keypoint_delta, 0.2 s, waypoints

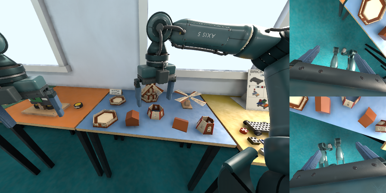R 36 183 298, 0 100 0, 92 0 38, 110. L -334 204 227, 0 100 0, 92 0 38, 110. Base. Camera 450, 0 50 87, 100 0 0

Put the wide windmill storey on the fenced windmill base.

R500500500500500501500500501 L500500500 B532525465
